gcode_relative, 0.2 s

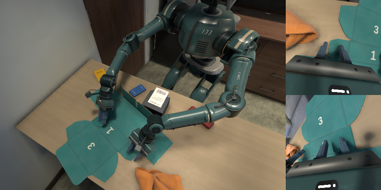R 726 -33 31, 58 38 -72, 6 -90 -43, 36. L 707 204 21, 58 -3 -81, 7 -99 9, 38. Base. Camera 780 377 734, -37 -46 -81, -77 64 -1

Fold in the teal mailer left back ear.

T1 G91 G1 X0.1 Y0.0 Z-2.1 A0.0 B0.0 C0.0 S38.2
T2 G91 G1 X-0.1 Y-9.4 Z-5.1 A0.0 B0.0 C0.2 S38.4
